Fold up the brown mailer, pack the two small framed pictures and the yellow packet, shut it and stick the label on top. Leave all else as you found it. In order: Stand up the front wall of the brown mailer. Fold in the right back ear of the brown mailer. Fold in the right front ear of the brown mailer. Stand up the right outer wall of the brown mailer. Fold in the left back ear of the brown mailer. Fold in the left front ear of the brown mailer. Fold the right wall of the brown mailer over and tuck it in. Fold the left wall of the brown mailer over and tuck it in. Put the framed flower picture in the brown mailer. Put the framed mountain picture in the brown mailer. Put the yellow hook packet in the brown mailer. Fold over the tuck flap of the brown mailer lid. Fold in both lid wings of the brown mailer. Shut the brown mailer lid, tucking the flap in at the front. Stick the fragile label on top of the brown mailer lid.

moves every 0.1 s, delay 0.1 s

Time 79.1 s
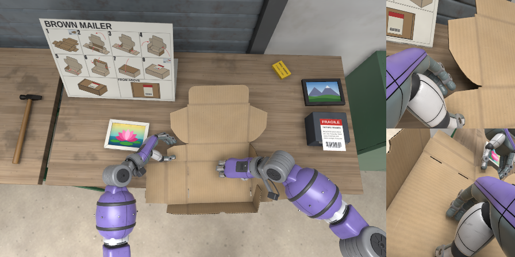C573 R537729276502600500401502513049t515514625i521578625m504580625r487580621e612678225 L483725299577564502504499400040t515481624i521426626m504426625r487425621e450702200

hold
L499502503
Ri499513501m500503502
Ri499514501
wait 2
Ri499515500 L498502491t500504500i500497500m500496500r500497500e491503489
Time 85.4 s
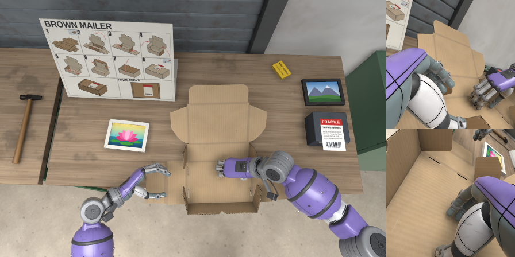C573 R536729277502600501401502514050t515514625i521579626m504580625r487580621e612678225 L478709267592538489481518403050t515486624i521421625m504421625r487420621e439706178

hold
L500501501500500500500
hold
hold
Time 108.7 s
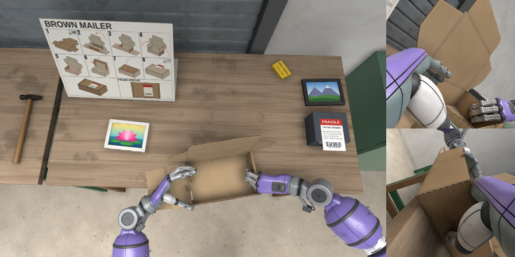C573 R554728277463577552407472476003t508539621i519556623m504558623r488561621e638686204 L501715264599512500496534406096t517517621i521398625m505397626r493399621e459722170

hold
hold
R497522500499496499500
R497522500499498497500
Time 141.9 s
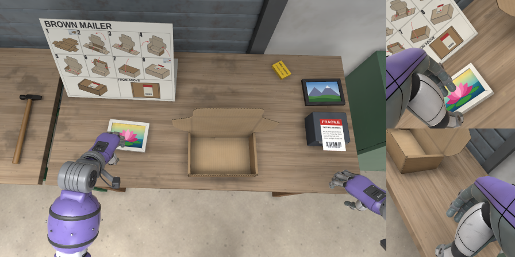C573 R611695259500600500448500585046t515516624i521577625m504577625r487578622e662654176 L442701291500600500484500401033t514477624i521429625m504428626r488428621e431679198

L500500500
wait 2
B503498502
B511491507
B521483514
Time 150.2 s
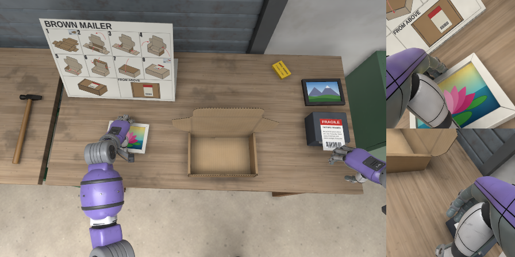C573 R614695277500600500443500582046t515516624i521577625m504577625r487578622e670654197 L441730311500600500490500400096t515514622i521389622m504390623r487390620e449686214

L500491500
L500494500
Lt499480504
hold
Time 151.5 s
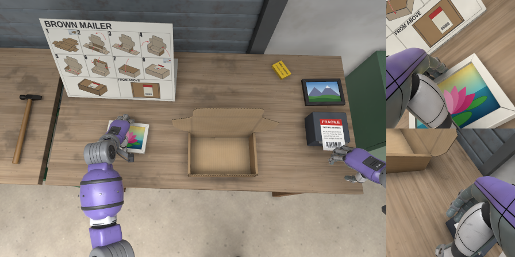C573 R614695277500600500443500582046t515516624i521577625m504577625r487578622e670654197 L441729311500600500490500400096t514514622i521389622m504390623r488390620e449686214

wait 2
Lt500491503i500506502m500503501r500502501
Lt501500500i500501500m500500501r500500501
Lt500500499i500499499m500499499r500499499
Lt500501499i500498499m500498498r500498498
Lt500501499i500497499m500497498r500497498
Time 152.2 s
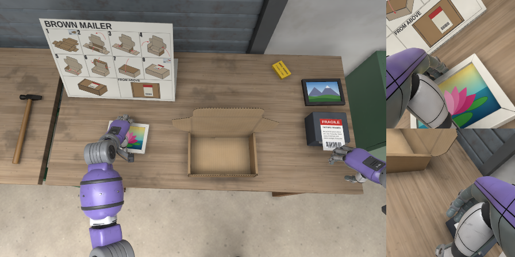C573 R614695277500600500443500582046t515516624i521577625m504577625r487578622e670654197 L441729311500600500490500400096t515515622i521389621m504389624r488389620e449686214

Lt500503498i500497498m500497498r500496498
Lt500507496i500493495m500492495r500492495
Lt502510495i500493495m500493495r500493495
Lt501508495
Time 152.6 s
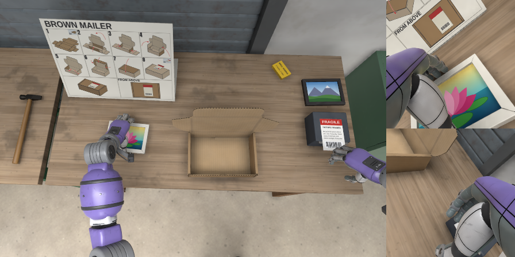C573 R614695277500600500443500582046t515516624i521577625m504577625r487578622e670654197 L441729311500600500490500400096t515518619i521385619m504385620r488385617e449686214

Lt498504497
Lt499501499r500499499
hold
L500496500i500501500
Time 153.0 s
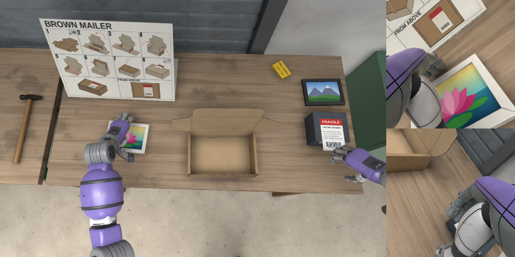C573 R614695277500600500443500582046t515516624i521577625m504577625r487578622e670654197 L441729311500600500490500400096t514526615i522380615m504380617r488380613e449686214

L500488500
L500478500
L500470500
L501474500
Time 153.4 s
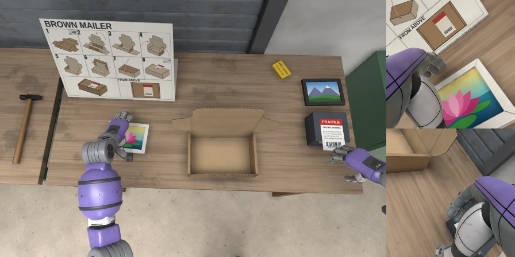C573 R614695277500600500443500582046t515516624i521577625m504577625r487578622e670654197 L441724311500600500490500400096t515526615i521381615m504380617r488379613e448685214

L500488500
hold
L500500500
hold
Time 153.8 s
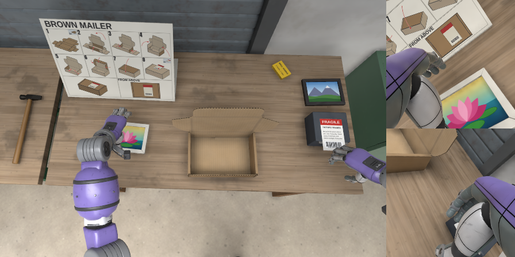C573 R614695277500600500443500582046t515516624i521577625m504577625r487578622e670654197 L441717311500600500490500400096t515526615i521381615m504380617r488379613e447682215

L500506499
L499517497
L499524496500501500500
L500525497
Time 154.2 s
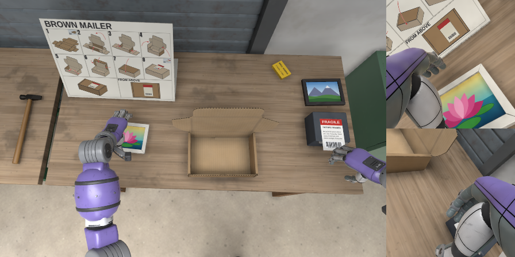C573 R614695277500600500443500582046t515516624i521577625m504577625r487578622e670654197 L441722310500600500490500400096t515526615i521381615m504380617r488379613e447684214

L500520499
L500514500
L500508500
hold
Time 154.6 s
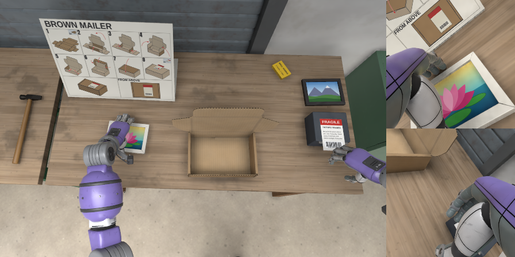C573 R614695277500600500443500582046t515516624i521577625m504577625r487578622e670654197 L441730310500600500489500401096t515526615i521381615m504380617r488379613e448687213

L500501500
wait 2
Lt500496503i500505504m500505504r500505504
Lt500489507i500510507m500511507r500510507
Lt500491505i500506504m500504502r500506504
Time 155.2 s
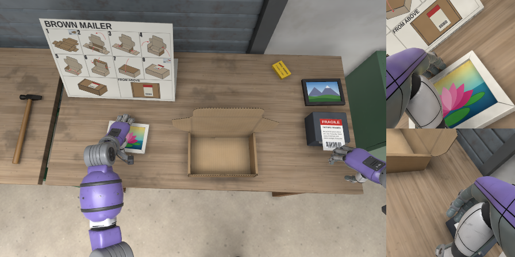C573 R614695277500600500443500582046t515516624i521577625m504577625r487578622e670654197 L441730310500600500489500401096t515525616i521381616m504381617r488380613e449687213

Lt500497500i499501499m500499498r500504502
Lt500500498m500496497
Lt500497501i500506503m500505504r500503502
Lt500493503r500504503
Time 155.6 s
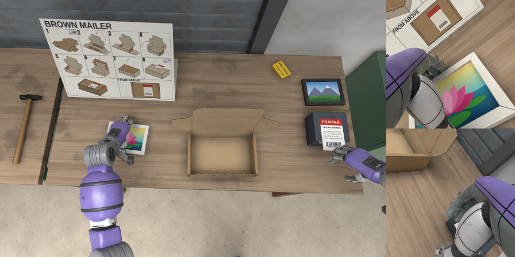C573 R614695277500600500443500582046t515516624i521577625m504577625r487578622e670654197 L441730310500600500489500401096t515518619i521386619m504384619r488387618e449687213

Lt500503499i500498500m500500501r500501501
Lt500503499i500496498m500503501r500502501
Lt500499500i500502501r500505501
Lt500495502i500506503r500502501
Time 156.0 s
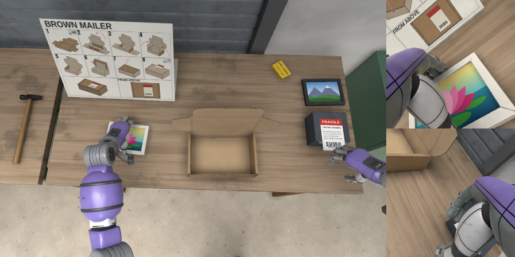C573 R614695277500600500443500582046t515516624i521577625m504577625r487578622e670654197 L441730310500600501489500401096t515518620i521386620m504387622r488389620e449687213

Lm500504501
Lt500496501
Lt500496501i500503501r500502501
hold
Lr500503501
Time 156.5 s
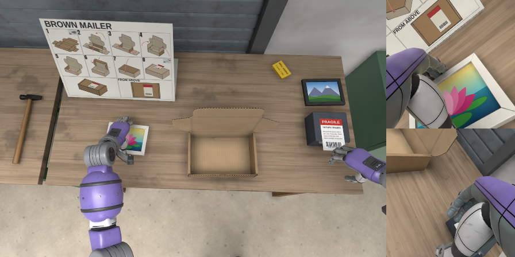C573 R614695277500600500443500582046t515516624i521577625m504577625r487578622e670654197 L441730310500600501489501401096t515515621i521390622m504390623r488391621e448687213

Li500504501
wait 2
Lt500493502i500506502m500504501r500503501
Lt500486503i500509503m500506501r500504501
Lt500484504i500510504m500507502r500505501
Li500511503
L500499500t499485503
L500496500m500505501r500504501
L500493500t499484503r500503501
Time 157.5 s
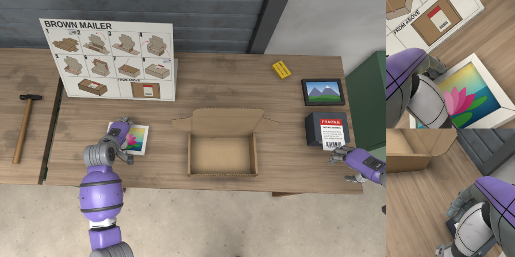C573 R614695277500600500443500582046t515516624i521577625m504577625r487578622e670654197 L441730310500600500489500401096t515514622i521391622m504391624r487392621e448687213

L500491500
L500492500
hold
Lt498485503r501505501
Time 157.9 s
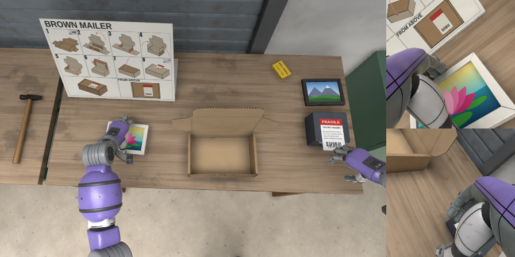C573 R614695277500600500443500582046t515516624i521577625m504577625r487578622e670654197 L441727309500600500489500401096t516513622i521390622m504391624r487391621e448686213

hold
hold
L500495500t498482503i500513504m501507501
L500489500t498481503
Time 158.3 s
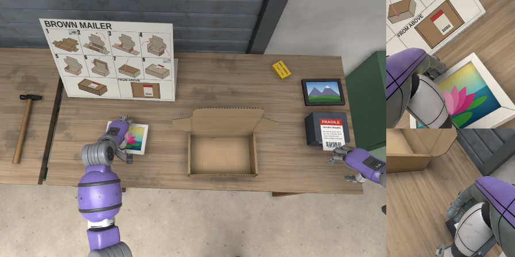C573 R614695277500600500443500582046t515516624i521577625m504577625r487578622e670654197 L441727310500600500489500401096t516514622i521391622m504391623r488391620e448686213

L500484500
L500481501i499514504
L500478500
L501475499e494489500
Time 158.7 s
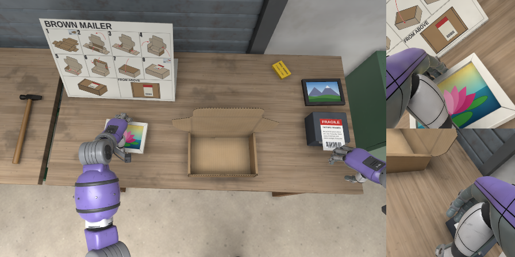C573 R614695277500600500443500582046t515516624i521577625m504577625r487578622e670654197 L441721310500600500489500401096t515513622i521390622m504391623r488391620e447684214

L505472495
L510473491
L516480486501499499500t497486502i500512503m500506501
L521488482t497489502i500510503m500505501r500504501
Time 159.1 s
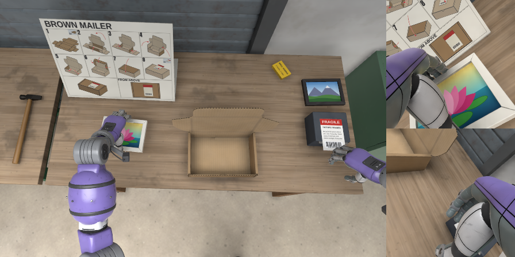C573 R614695277500600500443500582046t515516624i521577625m504577625r487578622e670654197 L443709308500600501489500401096t515513622i521390622m504391623r488391620e444680212

L523494480501499500500t497492501i500509503m500504501
L525495479501499500500t497493501i500508503
L526497477500499500500t498486502i500513504m500506501r500505502
L525497477500499499500t498483502i499515504m500508501r500506502
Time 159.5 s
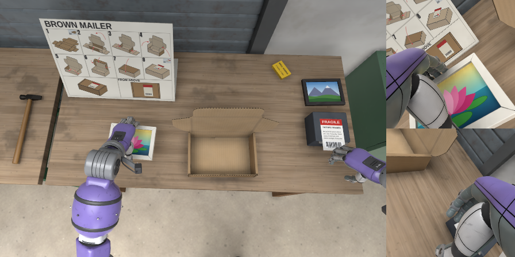C573 R614695277500600500443500582046t515516624i521577625m504577625r487578622e670654197 L453705299500600503491503400096t515513622i521390622m504390623r488391620e440684205

L526498479501499499500t498483503
L526497481t498483503r500507502
L528497482500499500500i500515504
L529498485500498500500
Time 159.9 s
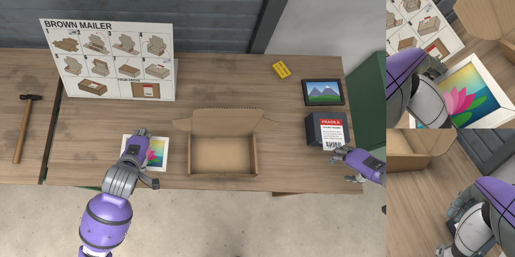C573 R614695277500600500443500582046t515516624i521577625m504577625r487578622e670654197 L465704290500600504493504400096t515513622i521391622m504391623r487391621e438686199

L531498487
L531498491501499499500
L532498494
L533498495501499500500
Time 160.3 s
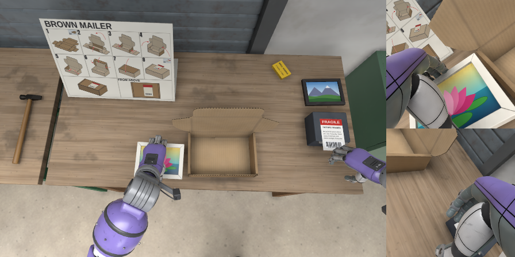C573 R614695277501600500443500582046t515516624i521577625m504577625r487578622e670654197 L478703284500600506496506400096t515514622i521391622m504391623r487392621e440689200

L534497497
L534498498501499500500
L533498499
L534498499500499500500
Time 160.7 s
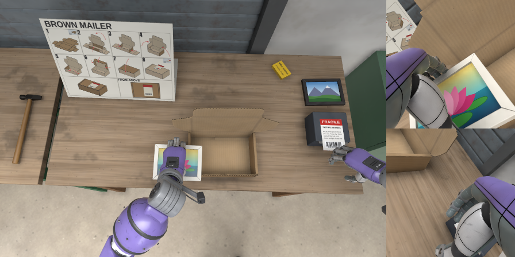C573 R614695277501600500443500582046t515516624i521577625m504577625r487578622e670654197 L493703283500600507497507400096t515514622i521391622m504391623r487392621e446692207

L533497499501499500500e519502517
L533498499501499500500e519502516
L532498499501499500500e521503516
L532499499501499500500e522504516
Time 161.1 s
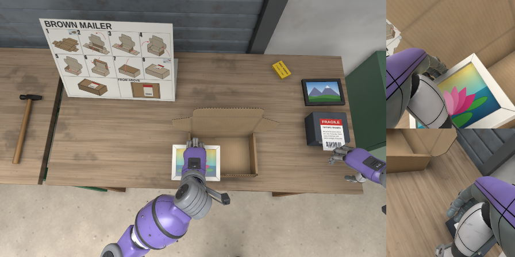C573 R614695277501600500443500582046t515516624i521577625m504577625r487578622e670653197 L507702283500600508499508400096t515514622i521391622m504391623r487392621e455693214

L528498500e520502514
L525498499501499499500e519501511
L521498499
L517499499
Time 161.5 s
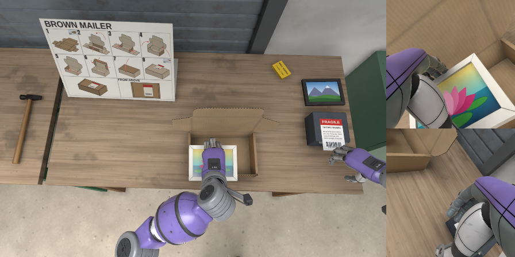C573 R614695277501600500443500582046t515516624i521577625m504577625r487578622e670654197 L520701283500600510501510400096t515514622i521391622m504391623r487392621e464695221

L513500500
L510499500
L506499500
hold
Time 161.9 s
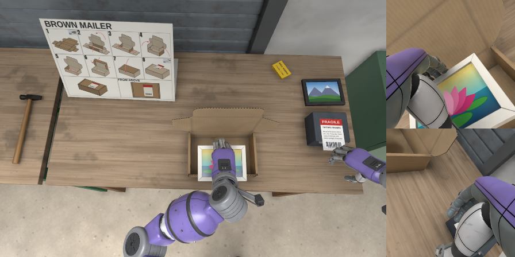C573 R614695277501600500443500582046t515516624i521577625m504577625r487578622e670654197 L526701282500599510501510401096t515514622i521391622m504391623r487392621e469695223

hold
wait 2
L500501503502499501500t499483503m500506501r501507502
L501503508503499501500
L502505512504500500500
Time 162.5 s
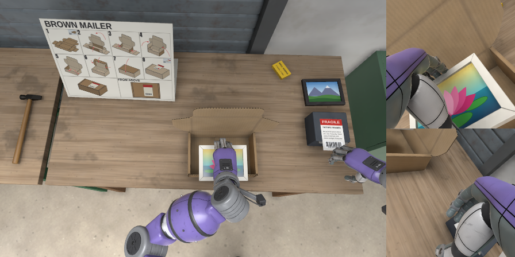C573 R614695277500600500443500582046t515516624i521577625m504577625r487578622e670654197 L527701283500599511501511401096t515514622i521391622m504391623r488392621e470695223

L502506514505501500500
L502509515505500500500
L502513515505500500500
L501519512
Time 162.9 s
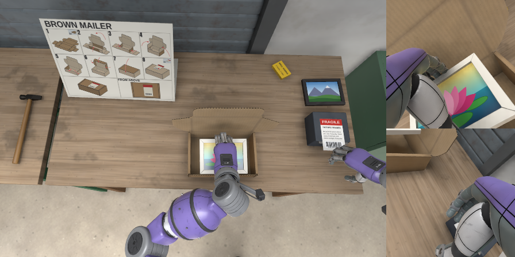C573 R614695277500600500443500582046t515516624i521577625m504577625r487578622e670654197 L528704289499598518501518402096t515514622i521391622m504391623r488392621e470696223

L500524508
L501525503
L500526501499500499500
L500524500e497506494
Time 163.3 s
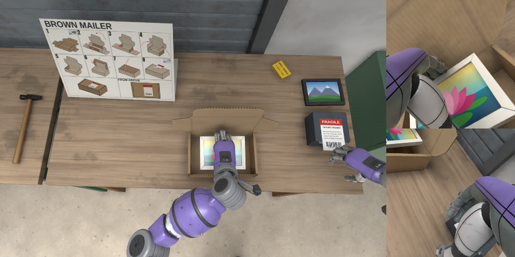C573 R614695277500600500443500582046t515516624i521577625m504577625r487578622e670654197 L528714293499598520501520402096t515514622i521391622m504391623r488392621e471700220

L500521500499500500500t497484502
L500518500498500500500
L500514500498500500500
L500511500498500500500t497488502i499513504
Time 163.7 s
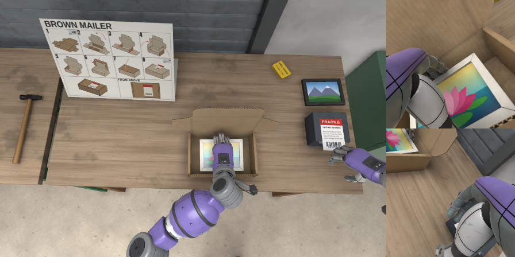C573 R614695277500600500443500582046t515516624i521577625m504577625r487578622e670654197 L528724293500598518501518402096t515513622i521391622m504391623r488392621e470703217

L500509500498500500500t498490501i499511503m500505501
L500506501497500500500t498491501
L500505501496500500500t498492501i500510503m501504501r501506502
L500505501496500500500t498491502i500512504m501505501r501507502
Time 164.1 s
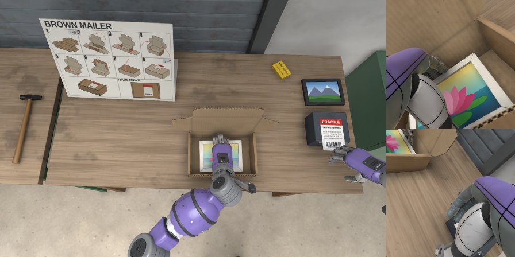C573 R614695277500600500443500582046t515516624i521577625m504577625r487578622e670654197 L528727293500599514501514401096t515513622i521390622m504391623r488391621e471703217

L500504500496500500500t498484502i500515504m501507501r501508502
Lt498483503i500516504
Lt498481503m500507501
L500502500i499516504
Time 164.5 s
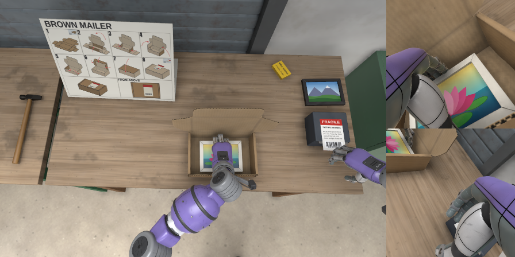C573 R614695277500600500443500582046t515516624i521577625m504577625r487578622e670654197 L528728293500600508501508400096t515514622i521391622m504391624r488392621e472702218

Li499515504
Lt498485503i499513504m500506501r500506502
Lt498490502i500511503m500504501r500505502
Lt499493501i500509503m500503501r500505501
L500501500502500500500t499495501i500506502m500502501r500504501
L500499499503500500500t499497501i500505502m500501501
L500497499504500500500t499498500i500504501m500501500r500503501
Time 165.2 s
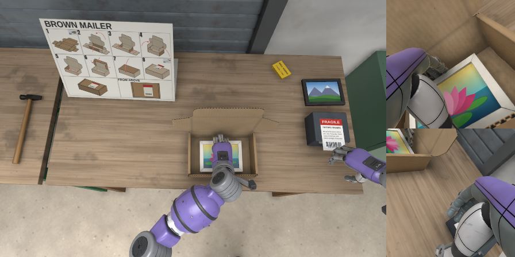C573 R614695277500600500443500582046t515516624i521577625m504577625r487578622e670654197 L528728294500600509501509400096t515515621i521391622m504391624r488392621e472703218

L500496499504500500500t500498500i500503501r500502501
L500494499504500500500i500501501
L500492500503500500500t500498501m501500500
L500491500503500500500i500502501
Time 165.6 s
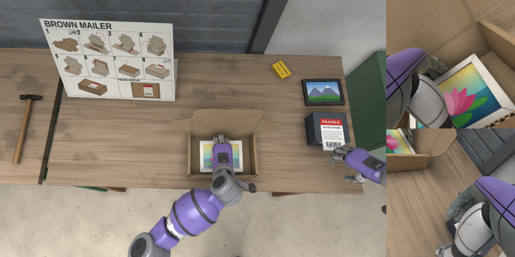C573 R614695277500600500443500582046t515516624i521577625m504577625r487578622e670654197 L528726293500599514501514401096t515516621i521390622m504391624r487392622e471703217

L499491500503500500500t499499500
Lt500498500m500501500
L500499499t500499500m499501501
Lt500499501i500502501m499503501r500502499
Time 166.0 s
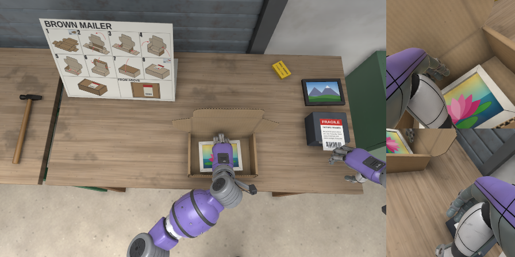C573 R614695277500600500443500582046t515516624i521577625m504577625r487578622e670654197 L528723293500598518501518402096t515514621i521393623m505392624r488394622e470703217

Lt500498502i500504502m500504501
hold
L500500500t500496502
R501500498t500497500i500503500m500503500r500503500 L500498500t500495501m500503500r500505500
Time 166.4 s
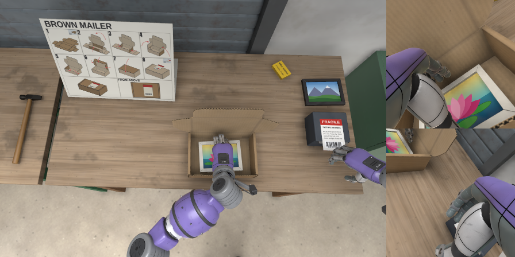C573 R614695277500600500443500582046t515516624i521577625m504577625r487578622e670654197 L528723293500598517501517402096t515512623i521396625m504395625r488396621e470703217

R512501487500501500500t500492500i500508500m500508500r500508500 L500486500501500500500t500499500i500501500m500502500r500503500
R524502474500503500500t500486500i500513500m500514500r500513500 L500472500502500500500t500495501i500507500m500507500r500507500
R530502466500503500500t500483500i500516500m500517500r500516500 L501464499502500500500t500490501i500512500m500512500r500511500
R530501466500503501500t500483500i500518500m500518500r500517500 L500465496t500487501i500512500m500513500r500513500
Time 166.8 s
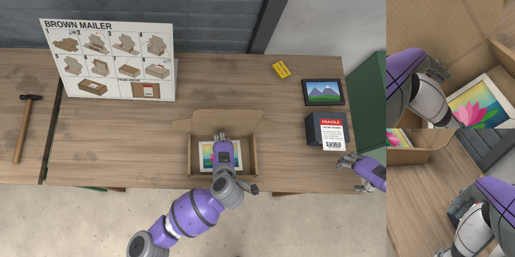C573 R621696270501600500445500584066t515506624i521588625m504588625r487588622e672652189 L528715293500598519501519402092t515508624i521402625m504400625r488402621e470701219

R530502467500503501500t500484499m500516500r501513500 L496469484496500501500i500512500m500512500r500513500
R528502468500503500500m500510500r501508500 L490472471491500501500i500512500m500512500r500513500
R518501479i500504499r500506500 L473480469491504501500t500497498i500512500m500512500r500512500e475489494
R507501492 L455487475494509501500t500492499i500505500m500510500r500505500
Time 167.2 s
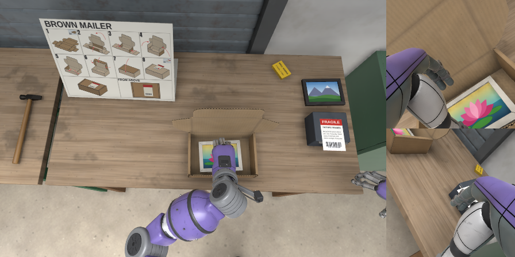C573 R633696256500600501449499586096t515488623i521603625m504606625r488604622e674647168 L525702284500599512500512401064t515496625i521418625m504417625r488419621e470697222

R500501500499500500500 L444493482496512500500t500490500i500505500m500505500r500503500
R499500501 L442495485496512500500t500489500m500503500
L443495485496512501500t500489499i500509499m500504499
L442494485497512501500t500499500i500501500m500501500
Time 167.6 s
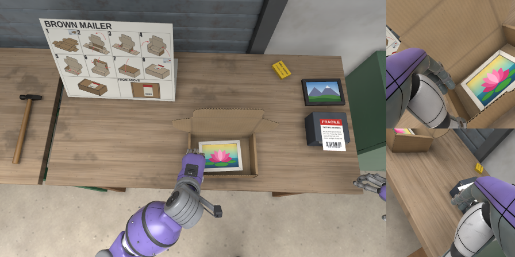C573 R634696255500600500449500586096t515488623i521606624m504606625r487607622e673647166 L501699276501600506483506402045t515485624i521424625m504424625r488423621e450692210

L444495486497511500500t500499500i500501500
L443495486497511500500i500497501
L442494486497512501500i500499500
L447494487497511501500t500499500i500499500
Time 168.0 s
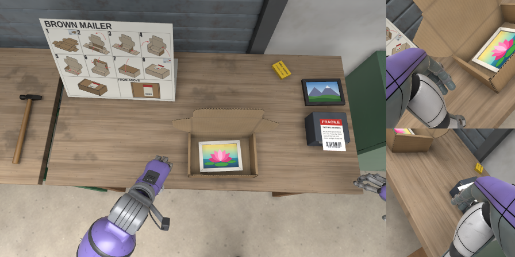C573 R634696255500600500449500586096t515488623i521606624m504606625r487607622e673647166 L476696269501600502465502406042t515483624i521425626m504425625r488424621e433684192

L466496491498507501500
L487499497
hold
hold
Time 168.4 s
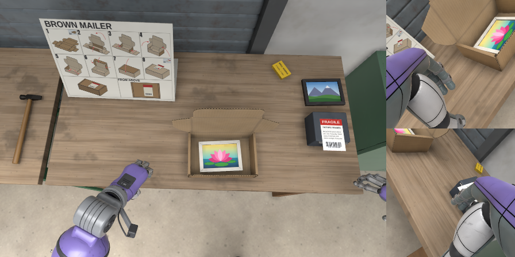C573 R634696255500600500449500586096t515488623i521606624m504606625r487607622e673647166 L464695266500600500457500410042t515482624i521425625m504425625r488424621e428678182

hold
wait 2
L501501499
hold
hold
